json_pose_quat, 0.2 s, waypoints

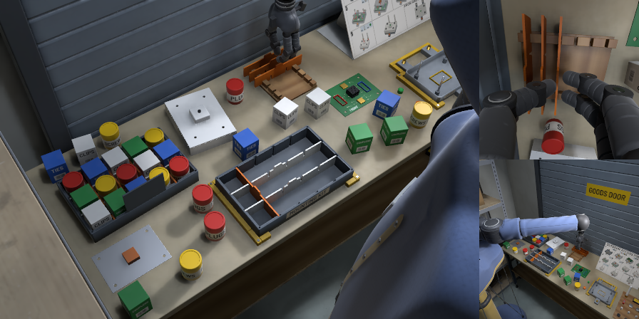R 700 -741 108, 0 1 -100, -92 38 0, 7, tips 0 -15 176, 15 14 178, -15 15 178. Base. Camera 125 452 1268, 32 -52 -79, -85 -52 0
{"arm": {"position": [0.700, -0.741, 0.108], "rotation": [0.004, -0.556, 0.831, 0.004], "gripper": 0.007, "thumb": [0.000, -0.015, 0.176], "index": [0.015, 0.014, 0.178], "middle": [-0.015, 0.015, 0.178]}, "base": [0.000, 0.000, 0.000]}

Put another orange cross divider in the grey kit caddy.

{"arm": {"position": [0.700, -0.740, 0.108], "rotation": [0.004, -0.556, 0.831, 0.001]}}
